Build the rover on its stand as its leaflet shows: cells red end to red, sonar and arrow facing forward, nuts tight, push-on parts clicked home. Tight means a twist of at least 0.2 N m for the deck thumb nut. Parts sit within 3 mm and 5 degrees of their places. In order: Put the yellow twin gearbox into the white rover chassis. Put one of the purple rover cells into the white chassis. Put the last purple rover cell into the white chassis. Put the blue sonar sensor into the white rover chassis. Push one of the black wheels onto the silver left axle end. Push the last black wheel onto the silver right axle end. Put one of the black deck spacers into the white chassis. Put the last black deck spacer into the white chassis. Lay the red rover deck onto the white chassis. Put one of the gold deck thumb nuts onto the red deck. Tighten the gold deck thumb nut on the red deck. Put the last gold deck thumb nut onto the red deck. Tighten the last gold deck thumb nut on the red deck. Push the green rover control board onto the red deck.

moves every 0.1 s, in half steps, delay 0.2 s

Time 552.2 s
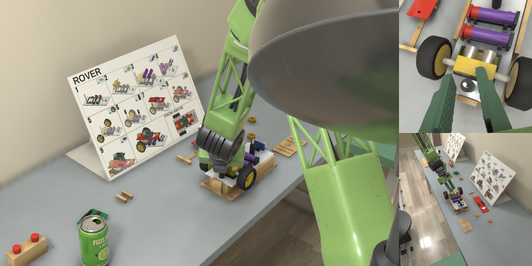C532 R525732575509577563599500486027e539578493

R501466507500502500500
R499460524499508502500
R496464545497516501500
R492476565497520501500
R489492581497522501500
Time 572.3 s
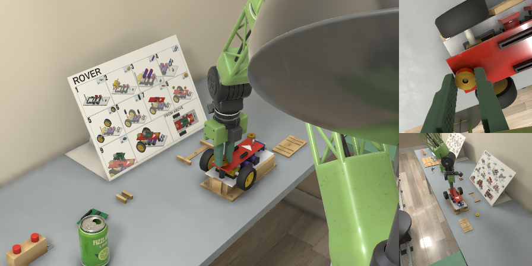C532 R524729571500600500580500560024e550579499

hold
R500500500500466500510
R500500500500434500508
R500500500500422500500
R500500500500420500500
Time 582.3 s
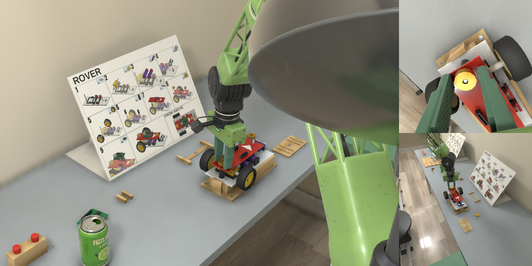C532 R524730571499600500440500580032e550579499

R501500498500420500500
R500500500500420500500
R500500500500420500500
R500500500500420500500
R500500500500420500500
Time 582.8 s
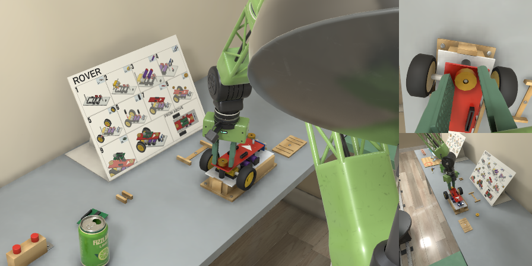C532 R524730571500600499401500517032e550579499

R500500500500418500500
R500500500500418500500
R500500500500418500500
R500500500500418500500
R500500500500418500500
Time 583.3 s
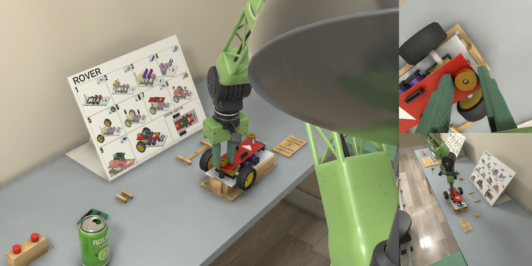C532 R524730571500600499418500443032e550579499

R500500500500420500500
R500500500500420500500
R500500500500420500500
R500500500500420500500
R500500500500420500500
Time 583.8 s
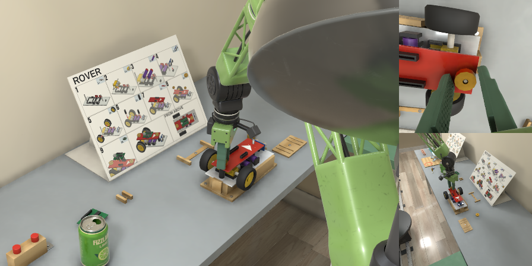C532 R524730571500600500481500402032e549579499

R500500500500420500500
R500500500500420500500
R500500500500422500500
R500500500500422500500
R500500500500420500500
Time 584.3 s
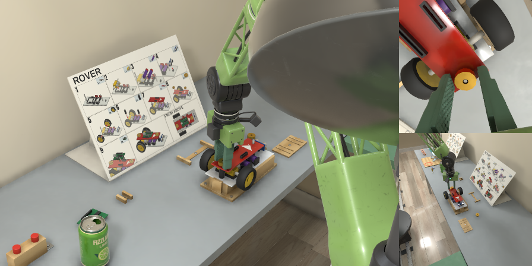C532 R524730571501600500554500416032e549579499

R500500500500420500500
R500500500500420500500
R500500500500420500500
R500500500499420502500
R500500500499430502500
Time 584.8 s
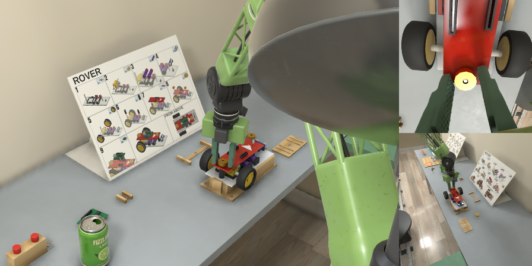C532 R524730571500600500597500476032e549579499

R500502500500462500500
hold
R500500500
R502498501500500500500
R500500500
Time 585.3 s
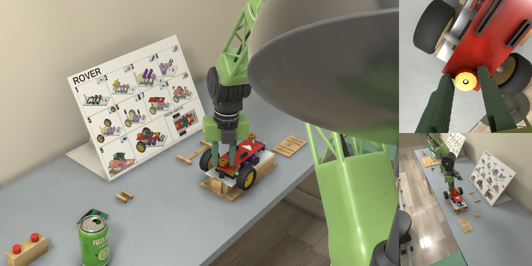C532 R524730571500600500599500515032e549579499

R500500500500510500468
R500500500500540500500
R500500500500568500500
R500500500500578500500
R500500500500580500500
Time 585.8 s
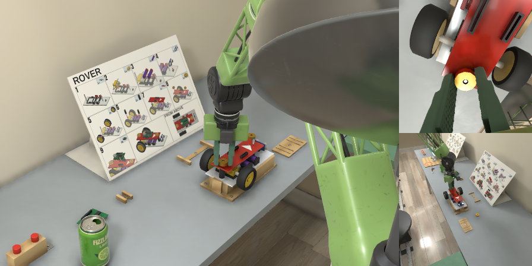C532 R524730571500600500600500495025e550579499

R500500500500580500500
R500500500500580500500
R500500500500580500500
R500500500500578500500
R500500500500578500500
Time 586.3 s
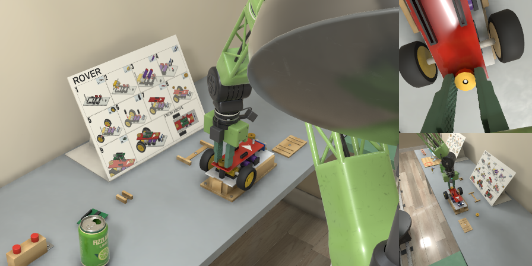C532 R524730571500600500569500428024e550579499

R500500500500580500500
R500500500500580500500
R500500500500580500500
R500500500500580500500
R500500500500582500500
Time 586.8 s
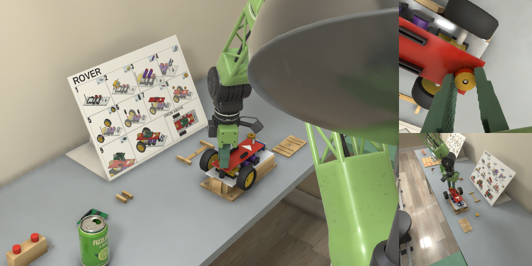C532 R524730571500600500501500400024e550579499

R500500500500582500500
R500500500500582500500
R500500500500582500500
R500500500500582500500
R500500500500584500500
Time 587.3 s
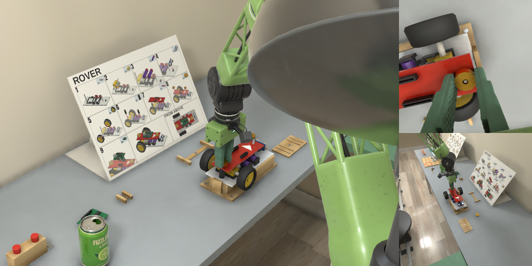C532 R524730571500600500431500428024e550579499

R500500500500584500500
R500500500500582500500
R500500500500582500500
R500500500500582500500
R500500500499582502500
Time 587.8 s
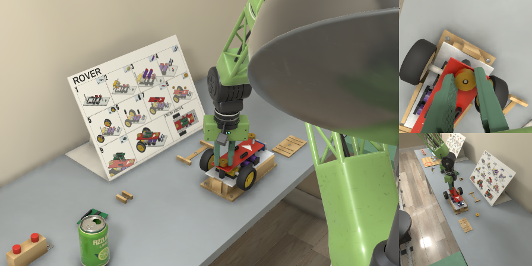C532 R524730571500600500400500498024e550579499

R500500500499580502500
R500502500500580500500
R500502500500580500500
R500502500500580500500
R500502500500580500500
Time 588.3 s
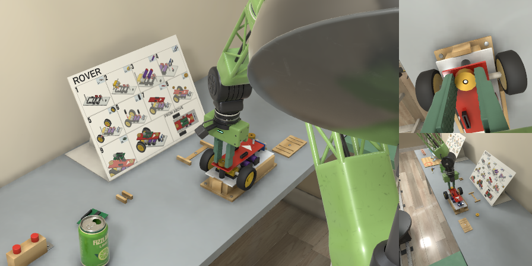C532 R524730571500600500427500568024e550579499

R500502500500578500500
R500502500500578500500
R500502500500580500500
R500502500500580500500
R500502500500580500500
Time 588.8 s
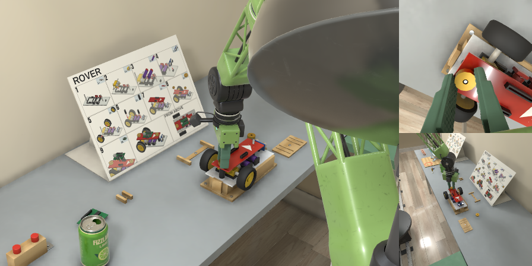C532 R524730571499600500493500600024e550579499

R500502500500580500500
R500502500500580500500
R500502500500580500500
R500502500500578500500
R500502500500558500500
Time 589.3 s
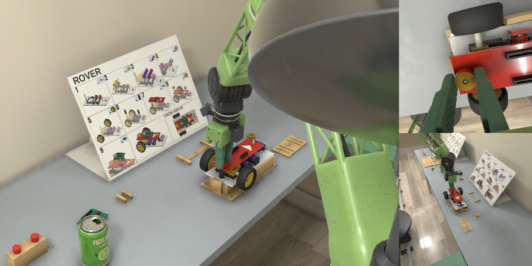C532 R524730571500600501564500577024e550579499

R500502500500526500500
hold
hold
R500502500500466500510
R500502500500432500508
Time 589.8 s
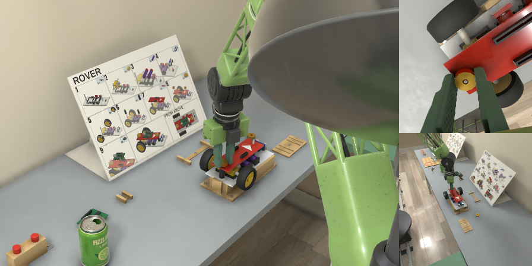C532 R524730571500600501586500551024e550579499

R500502500500420500500
R500500500500420500500
R500498500500420500500
R500500500500420500500
R500500500500420500500
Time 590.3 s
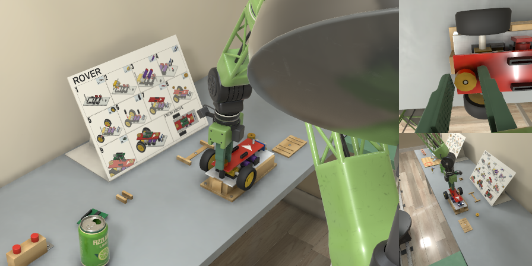C532 R524730571500600500540500592032e550579499

R500500500500420500500
R500500500500422500500
R500500500500422500500
R500500500500420500500
R500500500500420500500
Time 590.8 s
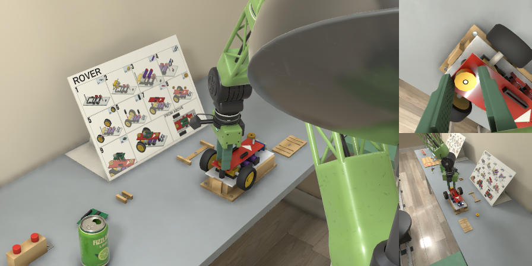C532 R524730571499600500466500594032e550579499

R500500500500420500500
R500500500500420500500
R500500500500420500500
R500500500500420500500
R500500500500420500500
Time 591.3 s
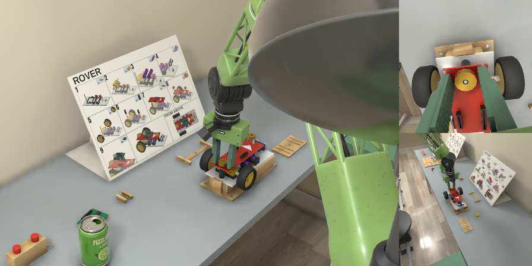C532 R524730571499600500411500545032e550579499

R500500500500418500500
R500500500500418500500
R500500500500418500500
R500500500500418500500
R500500500500418500500
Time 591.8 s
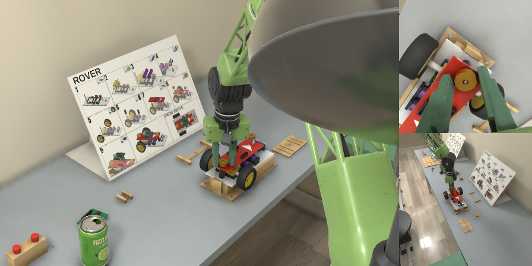C532 R524730571500600500405499470032e550579500

R500500500500416500500
R500500500500416500500
R500500500500418500500
R500500500500418500500
R500500500500420500500
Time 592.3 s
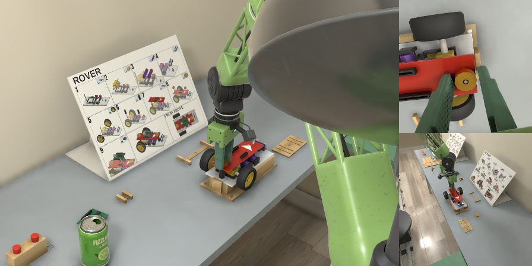C532 R524730571500600499455499411032e550580500

R500500500500420500500
R500500500502420501500
R500500500502422501500
R500500500500422500500
R500500500500420500500
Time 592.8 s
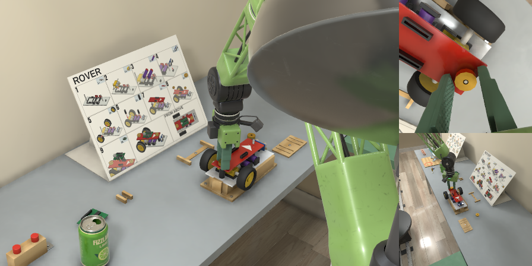C532 R524730571500600500529500404032e550579499

R500500500500420500500
R500500500500420500500
R500502500500420500500
R500500500500422500500
R500500500500422500500
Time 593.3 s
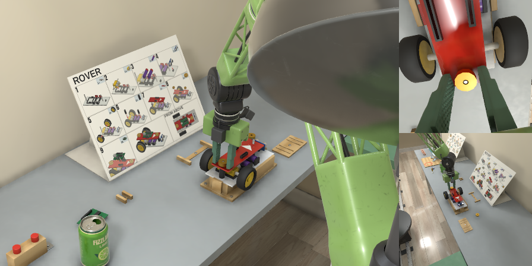C532 R524730571500600500587500450032e550579499

R498500499502420501500
R500500500502436501500
R500500500500468500500
hold
R500500500
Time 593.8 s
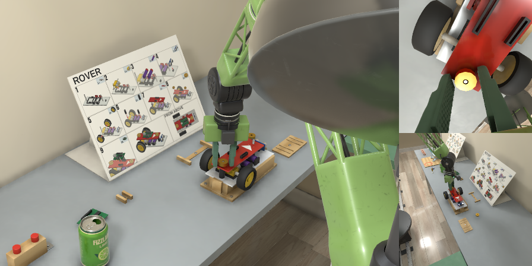C532 R524730571500600500599500514032e550579499

R500498500500500500500
R500500500
R500500500500516500468
R500500500500548500500
R500500500500570500500
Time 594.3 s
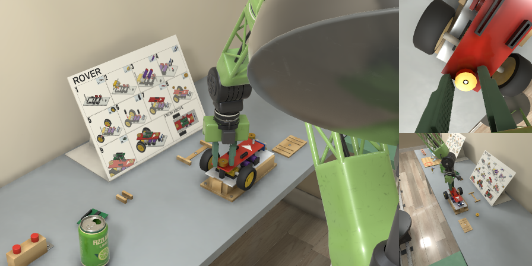C532 R524730571500600500599500514032e550579499

R500500500500578500500
R500500500500580500500
R500500500500580500500
R500500500500580500500
R500500500500580500500
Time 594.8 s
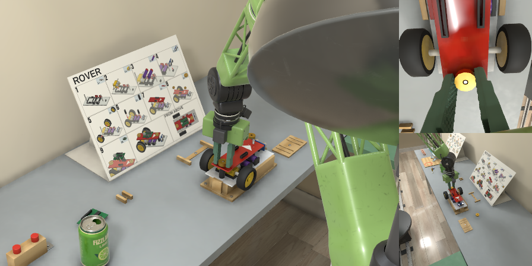C532 R524730571500600500586500449024e550579499

R500500500500580500500
R500500500500580500500
R500500500500578500500
R500500500500578500500
R500500500500580500500
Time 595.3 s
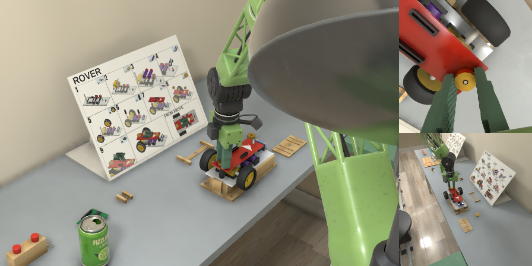C532 R524730571500600500527500404024e550579499

R500500500500580500500
R500500500500580500500
R500500500500580500500
R500500500500580500500
R500500500500580500500
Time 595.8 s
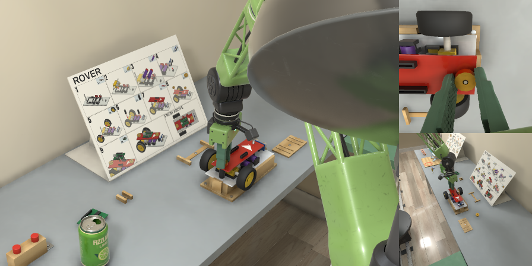C532 R524730571500600500454500411024e549579499

R500500500500580500500
R500500500500580500500
R500500500500580500500
R500500500500578500500
R500498500500578500500
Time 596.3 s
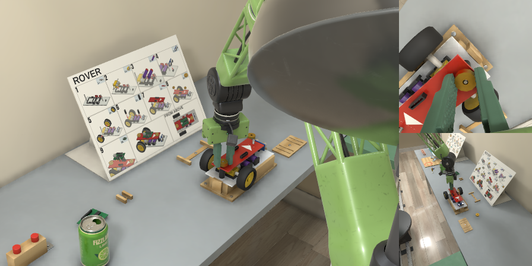C532 R524730571500600500405500467024e549579499

R500498500500580500500
R500498500500580500500
R500498500500580500500
R500498500500580500500
R500498500500580500500
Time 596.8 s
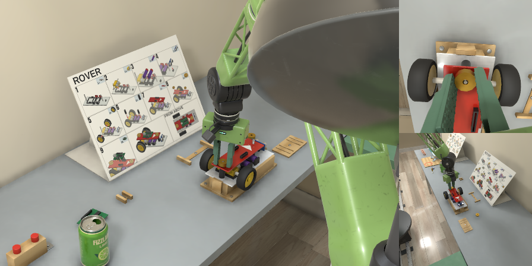C532 R524730571500600500409500541024e549580500

R500498500500580500500
R500498500500580500500
R500498500500580500500
R500498500500580500500
R500498500500578500500
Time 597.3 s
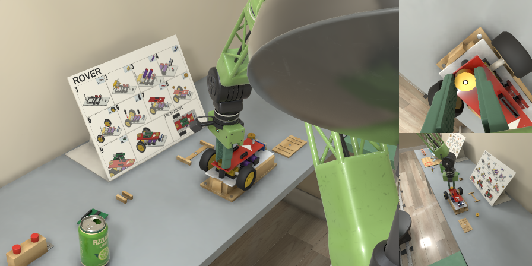C532 R524730571500600500462500593024e550580500

R500498500500578500500
R500498500500580500500
R500498500500580500500
R500498500500580500500
R500498500500580500500
